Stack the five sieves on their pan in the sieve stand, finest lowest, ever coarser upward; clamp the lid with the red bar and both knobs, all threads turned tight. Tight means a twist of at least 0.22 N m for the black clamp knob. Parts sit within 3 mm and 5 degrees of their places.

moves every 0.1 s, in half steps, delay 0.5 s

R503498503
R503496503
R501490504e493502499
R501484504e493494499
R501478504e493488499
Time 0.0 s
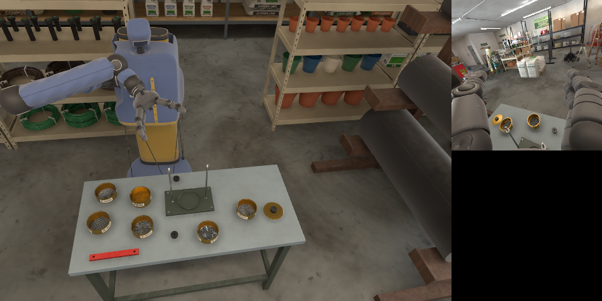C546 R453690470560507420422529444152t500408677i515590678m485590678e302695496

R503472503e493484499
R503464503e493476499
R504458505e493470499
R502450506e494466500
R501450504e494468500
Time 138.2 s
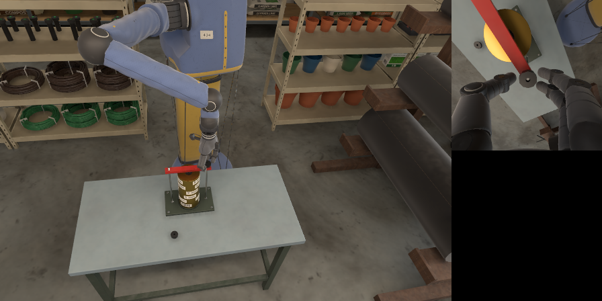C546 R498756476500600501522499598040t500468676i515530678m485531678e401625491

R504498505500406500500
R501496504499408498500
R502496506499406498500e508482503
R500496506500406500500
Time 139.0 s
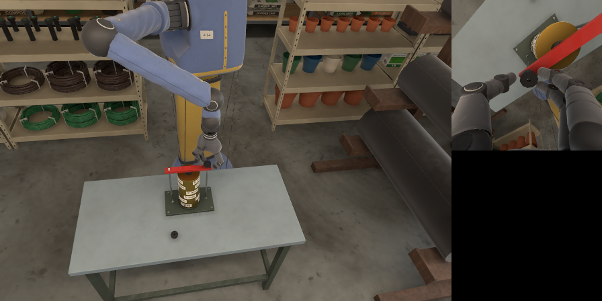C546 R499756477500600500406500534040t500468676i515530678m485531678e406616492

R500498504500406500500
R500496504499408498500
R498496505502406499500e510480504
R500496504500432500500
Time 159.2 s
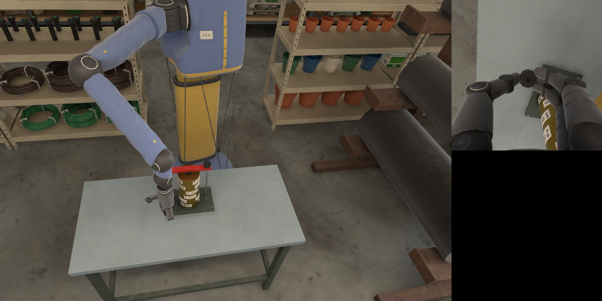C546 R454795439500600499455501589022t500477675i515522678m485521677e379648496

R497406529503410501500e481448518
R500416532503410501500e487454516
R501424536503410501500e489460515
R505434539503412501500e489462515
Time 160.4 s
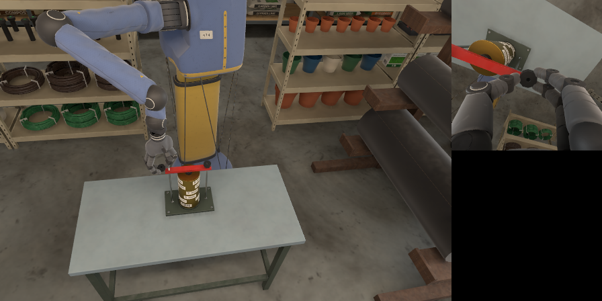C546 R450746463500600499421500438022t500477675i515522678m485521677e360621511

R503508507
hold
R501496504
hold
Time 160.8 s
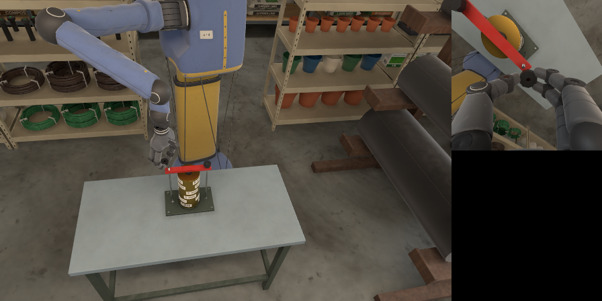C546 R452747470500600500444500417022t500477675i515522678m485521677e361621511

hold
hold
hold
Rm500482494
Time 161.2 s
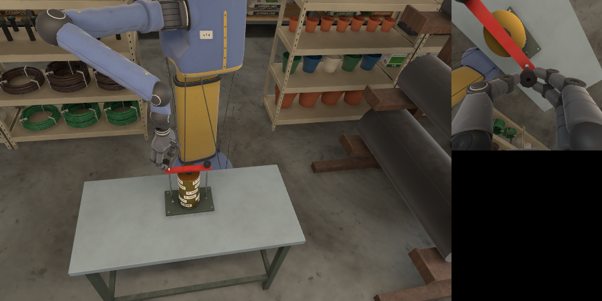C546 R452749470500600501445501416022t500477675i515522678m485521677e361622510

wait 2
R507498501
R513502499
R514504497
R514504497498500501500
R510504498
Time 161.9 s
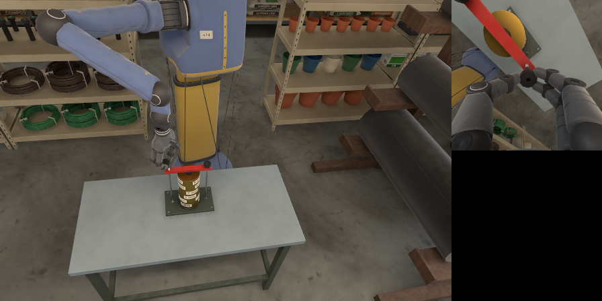C546 R452749470500600501445501416022t500477675i515523678m485521678e361622510

R505504502
R501504504
R501504504
R501504504
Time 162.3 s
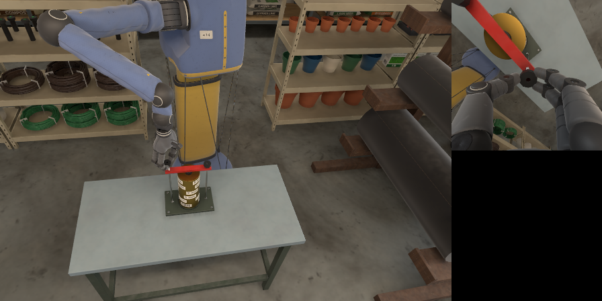C546 R455750469500600501445501416022t500477675i515523678m485521678e364622509

R501504504
R501506504
R501506504
R501506504
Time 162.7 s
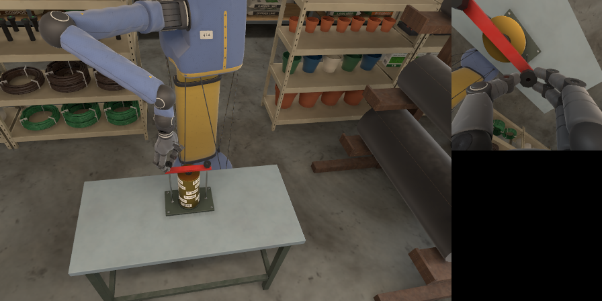C546 R455752469500600500445500416022t500477675i515523678m485521678e364622508

R501506504
R501506504
hold
R501500502
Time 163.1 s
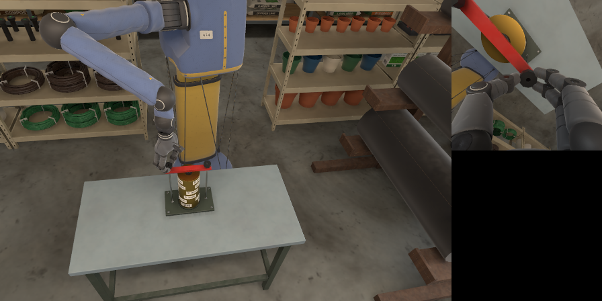C546 R455754469500600500445500416022t500477675i515523678m485521678e364623508

hold
hold
R503500501500518500500
R505500502500542500500
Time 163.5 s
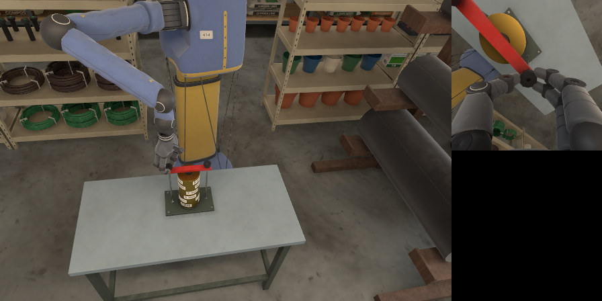C546 R455755469500600500445500416022t500477676i515522677m485521678e365624507

R504500500500568500500e497508499
R504500500499586498500
R504500500499594498500
R502500499500598500500e494516500
R502500499500598500500
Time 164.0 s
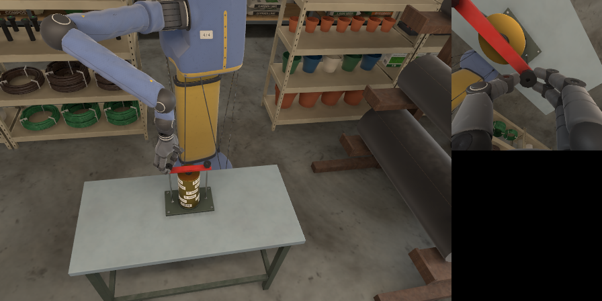C546 R455755469499600500437499422022t500477676i515522677m485521678e365625507

R502500499500598500500
R502500499499598498500e490518502
R500500500499598498500
R500500500500598500500
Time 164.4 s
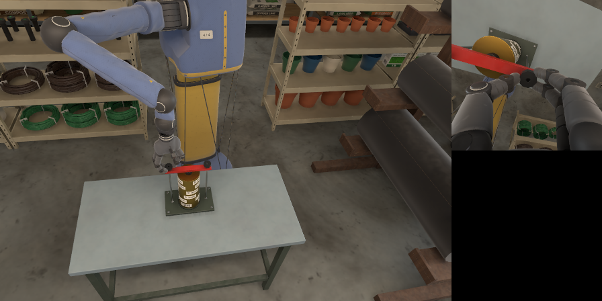C546 R456755469500600500403500475022t500477676i515522677m485521678e364627507

R500500500500598500500e494514502
R500500500498598501500
R498500501498598501500
R498500501498598501500
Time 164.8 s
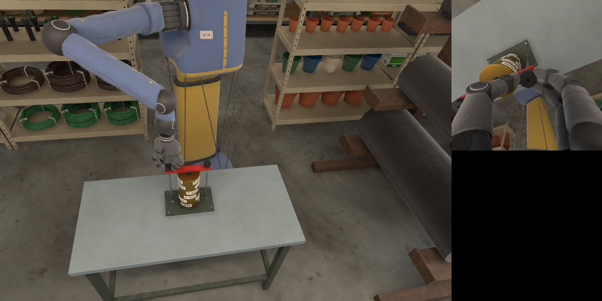C546 R456755469500600500412500547022t500477676i515522677m485521678e363630507

R498500501498598501500e492516501
R499500503498598501500
R497500503498596501500e493512503
R497500503500596500500
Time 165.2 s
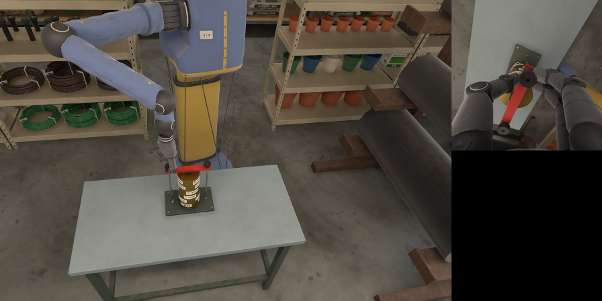C546 R456755468500600500467500594022t500477676i515522677m485521678e362633507

R497500503500594500500e494514502
R498500505498594501500
R500500504499594503500e496508501
R500500504501594502500
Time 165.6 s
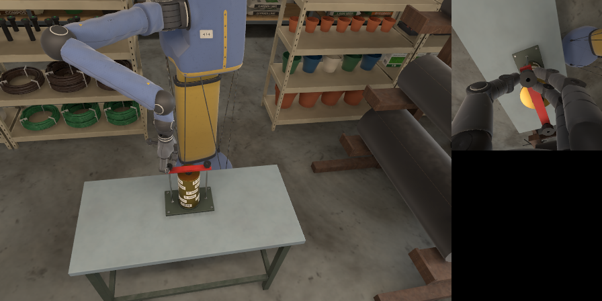C546 R455756468500600500539500592022t500477676i515522677m485521678e361635507

R500498506501594502500
R500500506498594501500e496510501
R500500506498594501500
R500500506501592502500
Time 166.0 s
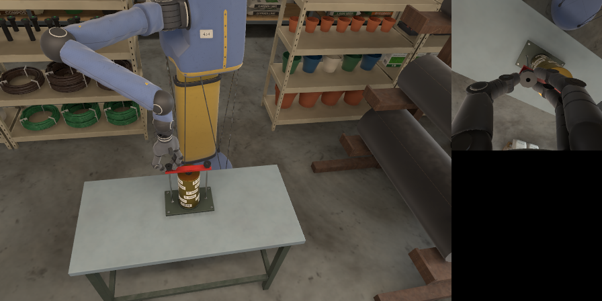C546 R455756468501600500590499544022t500477676i515522677m485521678e360637508

R502500506501594502500e501512497
R502500506501594502500
R502500506500592500500
R502500506500592500500e498510501
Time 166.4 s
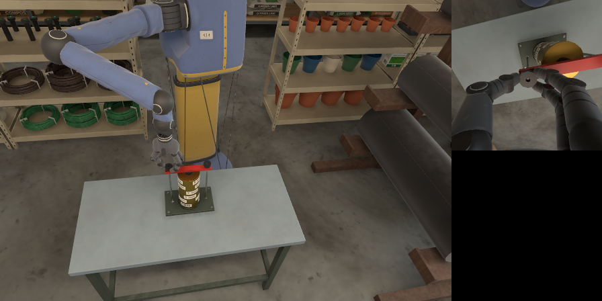C546 R455756469501600500597499476022t500477676i515522677m485521678e359639508

R504500505501594502500
R503500503501572502500
R503498503500534500500
hold
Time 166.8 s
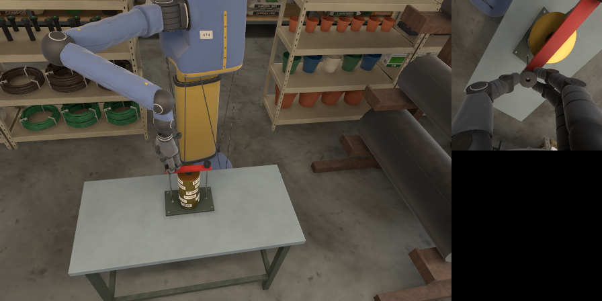C546 R455756469500600500558500418022t500477676i515522677m485521678e358642508

R501500504502502499500
hold
hold
R503500503500498500500t500512496i500490497m500491498e500494500
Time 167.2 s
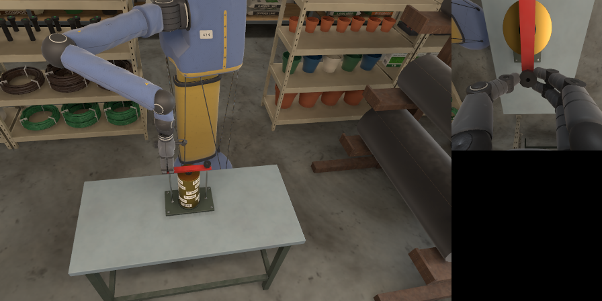C546 R455756469500600500504500400022t500477676i515522677m485521678e359643508

R503500503500494500500t500501500i500499500m500499500e502486499
R504500505500490500500t500499500i500501500m500501500e504486499
R504500505502482499500t500498500i500503500m500503500e504484500
R501500504502452499500t500497500i500504500m500504500
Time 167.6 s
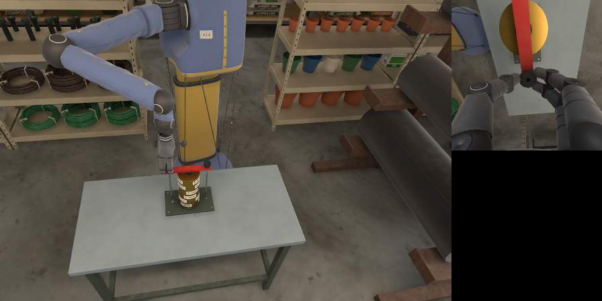C546 R455756469500600500502500400022t500477676i515522677m485521677e359643508

R501496504500420500500t500493500i500506500m500507500
R501494504500408500500t500492500m500507500e500488500
R499498503500406500500t500495500
R499496503500406500500i500502500m500502500
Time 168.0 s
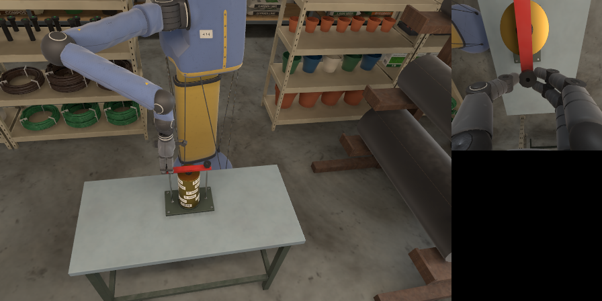C546 R455756469500600500507500400026t500475676i515524678m485523678e360639508

R499498503500406500500e500496500
R500496500500406500500t500501500
R500496500500406500500e502492499
R501498502500404500500
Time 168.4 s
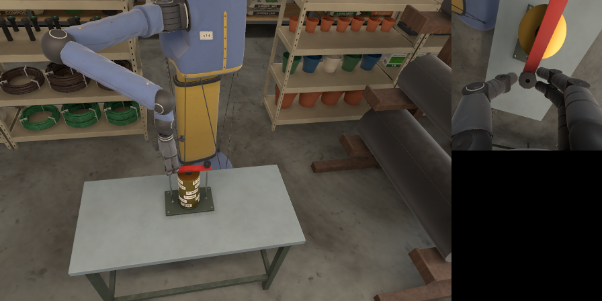C546 R455756469500600500561500421040t500468676i515529678m485530678e360637508

R503496501500406500500e504488500
R501496502500406500500
R502494499500406500500
R502496499500406500500e504488499
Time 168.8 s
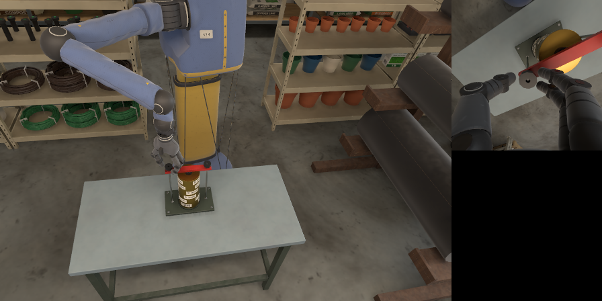C546 R455756469500600500598500482041t500467676i515531678m485531678e360635508

R503500501500406500500
R505496502500408500500
R503496503500410500500
R503496501500412500500
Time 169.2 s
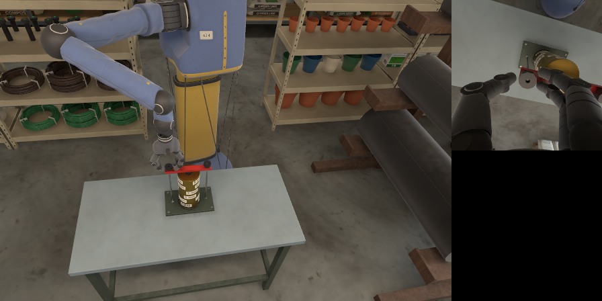C546 R455756469500600500586500552041t500468676i515531678m485531678e361633508

R503498503500410500500
R503496503499406498500
R503496503499406498500e502494499
R504496505500406500500
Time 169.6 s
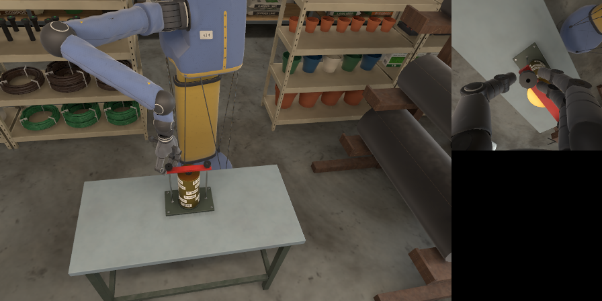C546 R455756468500600500531500595041t500468676i515531678m485531678e363630507

R506498504500406500500e507490497
R504498505500406500500
R502496506500406500500e503488501
R502496506500406500500
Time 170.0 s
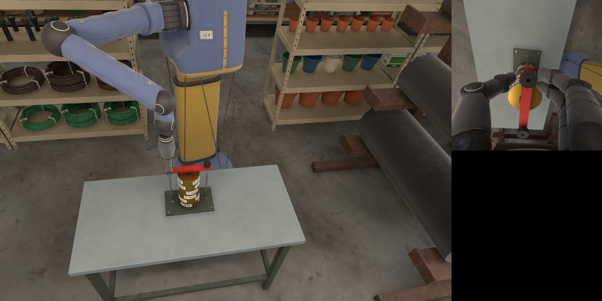C546 R455756468500600500462500593041t500468676i515531678m485531678e363629507

R502496506500406500500
R502496506500406500500e503486501
R502496506499406498500
R502496506500406500500
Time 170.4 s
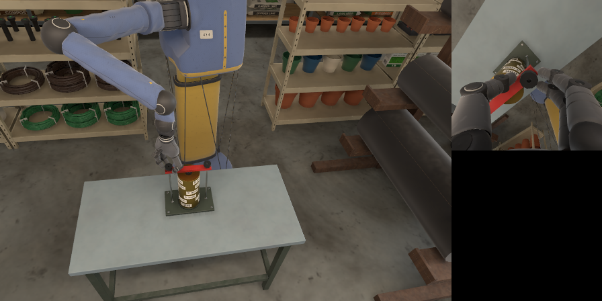C546 R456756468500600500410500544041t500468676i515531678m485531678e365626507

R500496506500406500500e504488500
R500496504502406499500
R500498504502432499500
R501498504500470500500
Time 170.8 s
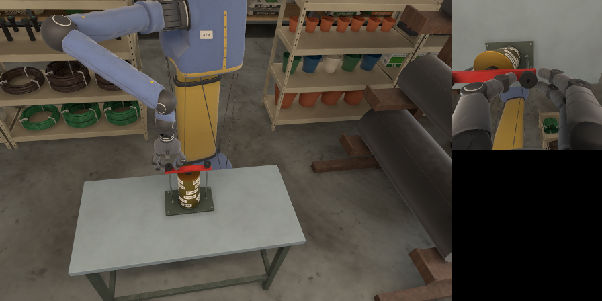C546 R456756469500600500403500474041t500468676i515531678m485531678e366623507

hold
hold
R501496504500502500500t500504500i500496500m500495500
R501496504500504500500t500511500i500489500m500488500e492514501
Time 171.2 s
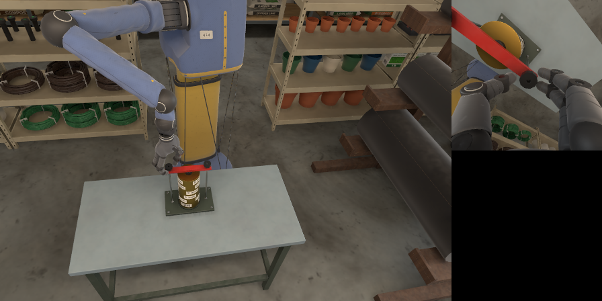C546 R456756469500600500443500418041t500468676i515531678m485531678e367621507

R501496504500510500500t500511500i500489500m500488500e487526501
R501498502500518500500t500511500i500489500m500500499e487526501
R501498504500548500500t500502499i500499499m500495498
R503498503498580501500t500511495i500494497m500488496
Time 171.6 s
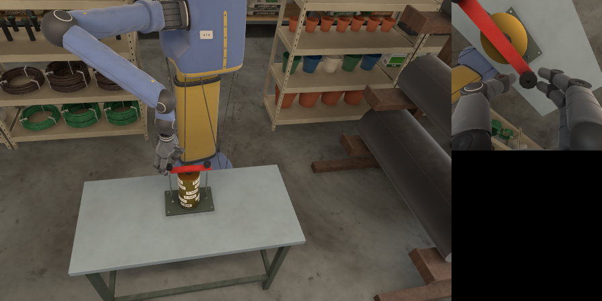C546 R456756469500600500449500414041t500468676i515531678m485531678e367620507

R503500501499592503500t500520490i500487494m500480493
R503498501500594500500t500521490i500484494m500479493e497514499
R503496501500594500500t500523490i500483494m500477492
R501496502500596500500
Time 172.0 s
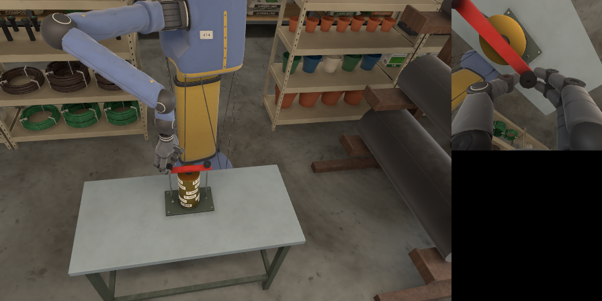C546 R456756469500600500438501421025t500476677i515522678m485527679e365625507

R501496502500596500500
R501496502498594501500e494514500
R501496502498594501500
R501496504500594500500e494510502
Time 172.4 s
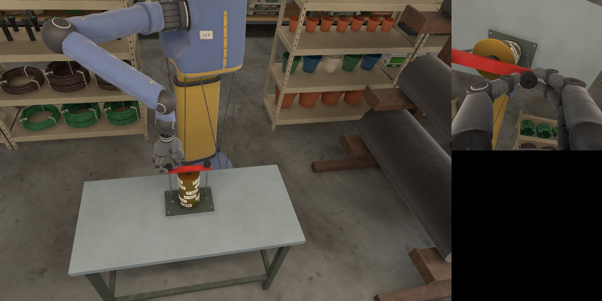C546 R456756469500600500402500479023t500478676i515521677m485525678e364628507

R501496504500590500500e496502501
R501496504498588501500e498500501
R501496504498590501500
R501496504500592500500
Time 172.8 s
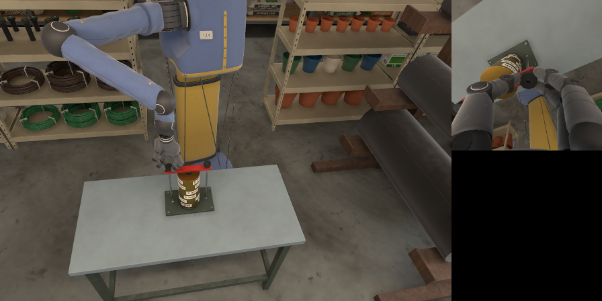C546 R456756468500600500413500549022t500478676i515521677m485525678e363631507

R501496504500594500500e494512502
R501496504500594500500
R501496504498594501500
R501496504498594501500e494510502
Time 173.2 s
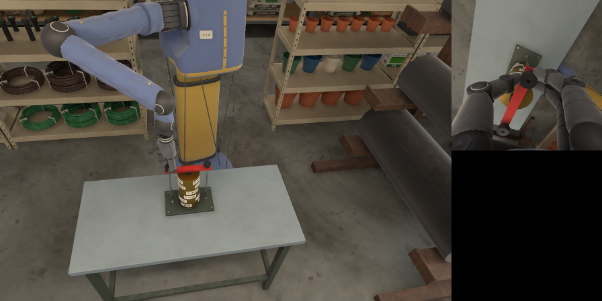C546 R455756468500600500465500594022t500478676i515521677m485524678e362631507

R501496504500594500500
R501496504500594500500
R503496503500596500500e496516500
R503496503498596501500
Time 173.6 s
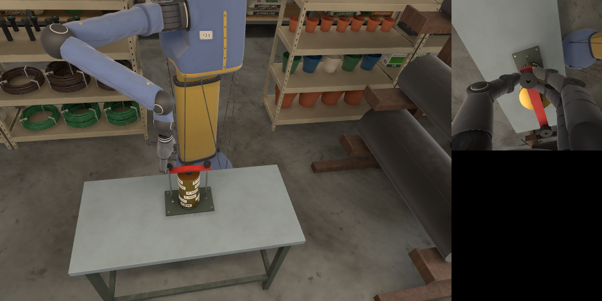C546 R455756468500600500535499594022t500478676i515521677m485524678e361634508

R503496503499594503500e497510499
R503496503500594500500
R503496503500594500500e494510502
R503496503500594500500m500479493
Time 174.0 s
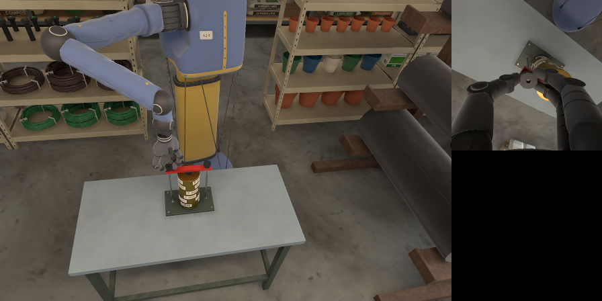C546 R455756469500600500588500547022t500478676i515521677m485524678e360636508

R503496503499594503500e502506499
R503496503499594503500
R503496503500594500500
R503496501500596500500e494512500
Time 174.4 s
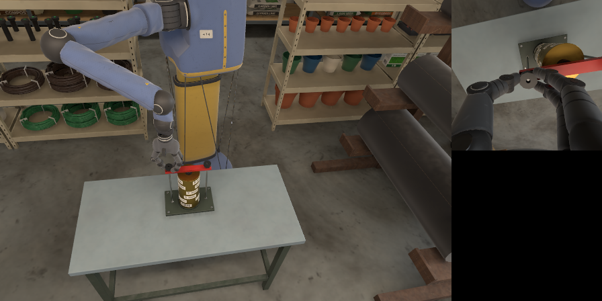C546 R455756469500600500597500477022t500478676i515521677m485524678e359638508

R503496501500594500500
R503496501500570500500
R501496502500532500500e503502501
hold
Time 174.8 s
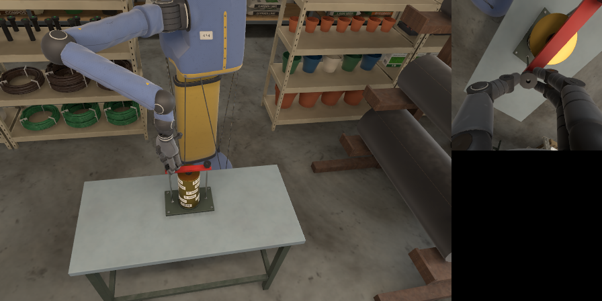C546 R455756470500600500558500418022t500478676i515521677m485524678e359641508

hold
Rt500522490i500485494m500480493
R501496502500496500500t500511496i500493498m500490498
R501496504500494500500t500499500i500501500m500500501e500490500
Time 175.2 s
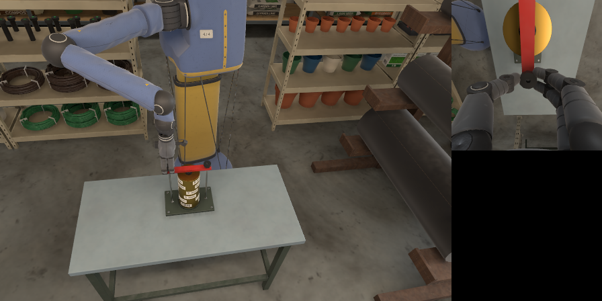C546 R456756469500600500503500400022t500478676i515521677m485524678e359641508

R500496504500492500500t500499500i500502500m500502500e504478500
R500498504500482500500t500498500i500503500m500503500e504482500
R500496504500450500500t500497500i500503500m500504499
R499496503500420500500t500493500i500507500m500506499e500494500
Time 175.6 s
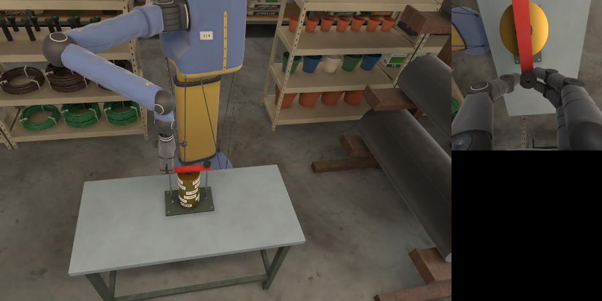C546 R456756469500600500502500400022t500478676i515521677m485524678e359641508

R499498503500408500500t500492500i500507500m500504500
R501496502500406500500t500495500i500506500m500502500e502494499
R501498502500406500500i500502500e503488501
R500496500500406500500
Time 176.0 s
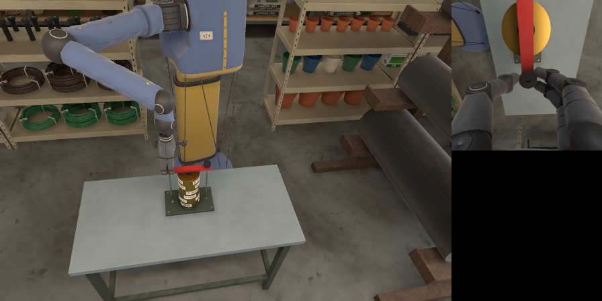C546 R455756470500600500515500401028t500475676i515524678m485527679e360637508

R499496503500406500500
R500496500500406500500e500492500
R500498500500406500500
R503496501500406500500e504490499
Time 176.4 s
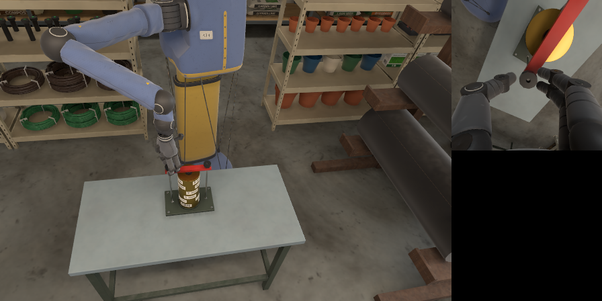C546 R455756469500600500575500434042t500467676i515531678m485531678e361635508

R503496501500410500500
R503496501500412500500
R501498502500410500500
R503496501500408500500
